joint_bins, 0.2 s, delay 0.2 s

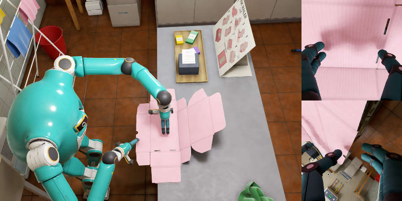R joints 43 55 -39 136 47 -58 -137, 397 -52 9, 35 63 -69, -72 -28 -63, 40, tips 0 -29 146, 12 28 147, -12 28 147. L joints 92 33 -56 74 73 -99 -33, 568 59 37, 0 0 -100, -2 100 0, 110, tips 0 64 146, 12 -63 147, -12 -63 147. Torso joints 425. Base. Camera 599 -673 1386, -7 54 -84, 100 2 -7

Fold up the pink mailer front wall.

133 126 130 114 138 131 117 81 128 128 128 128 128 128 128 128 128 126 125 125 124 125 131 126 222 128 128 128 128 128 128 128 128 128 128 128 128 128
